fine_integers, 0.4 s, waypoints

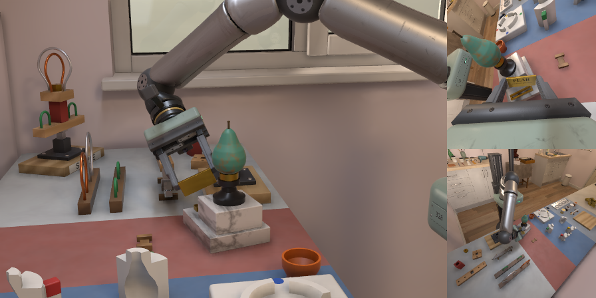R 551 -150 877, -25 75 -61, 91 -3 -41, 63. Base. Camera 633 744 1170, -15 -95 -27, -99 15 -1
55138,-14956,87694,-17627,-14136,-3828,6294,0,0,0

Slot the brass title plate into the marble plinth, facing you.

51785,-16456,87183,-13392,-16636,-8570,5299,2,-9,-1
